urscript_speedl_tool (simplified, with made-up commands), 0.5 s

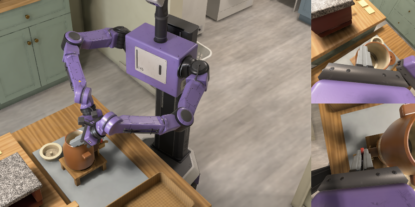R -224 1347 1275, 32 86 -40, -78 0 -63, 9. L -310 1258 1156, -77 63 6, 9 1 100, 0. Base. Camera 1498, 2 66 75, 100 -2 0

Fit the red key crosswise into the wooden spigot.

right: speedl(in_tool([-0.006, 0.001, 0.008, 0.00, 0.01, 0.00]), a=5)
right: rq_move(255)
left: speedl(in_tool([0.000, 0.000, 0.000, 0.00, 0.00, 0.00]), a=5)
left: rq_move(255)
set_base([0.000, 0.000, 0.000])
